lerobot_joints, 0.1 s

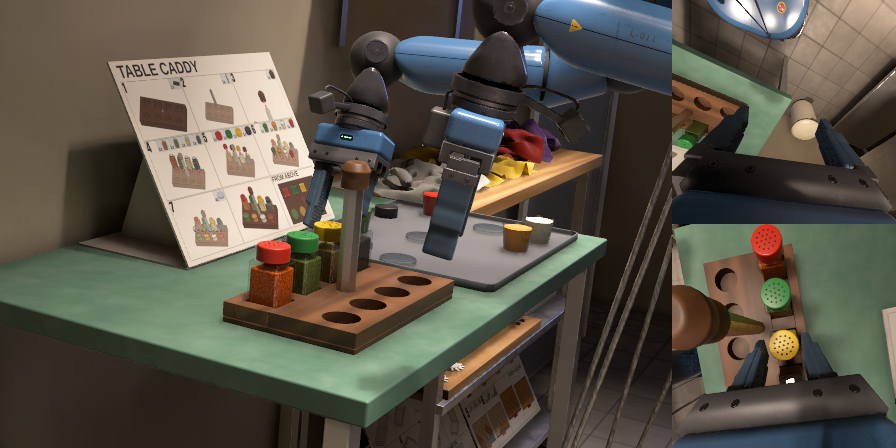R joints -12 5 85 22 -82 110, 475 -46 97, 7 40 -91, 99 -16 0, 47. L joints 6 -34 134 0 -91 0, 266 238 175, 17 2 -98, -12 99 0, 94. Torso joints 830. Base. Camera 46 1284 422, 30 -93 -23, -94 -32 8
{"right_j1.pos": -12.0, "right_j2.pos": 5.4, "right_j3.pos": 84.9, "right_j4.pos": 22.2, "right_j5.pos": -81.6, "right_j6.pos": 109.8, "right_grip.pos": 50, "left_j1.pos": 6.5, "left_j2.pos": -33.5, "left_j3.pos": 134.3, "left_j4.pos": -0.3, "left_j5.pos": -90.8, "left_j6.pos": 0.5, "left_grip.pos": 100, "t1.pos": 830.2, "forward.pos": 0.0, "left.pos": 0.0, "turn_left.pos": 0.0}

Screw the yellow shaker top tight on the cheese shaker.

{"right_j1.pos": -11.2, "right_j2.pos": 13.0, "right_j3.pos": 75.4, "right_j4.pos": 23.6, "right_j5.pos": -91.0, "right_j6.pos": 83.0, "right_grip.pos": 50, "left_j1.pos": 6.6, "left_j2.pos": -33.6, "left_j3.pos": 134.3, "left_j4.pos": -0.3, "left_j5.pos": -90.8, "left_j6.pos": 0.3, "left_grip.pos": 100, "t1.pos": 830.2, "forward.pos": 0.1, "left.pos": 0.1, "turn_left.pos": 0.0}
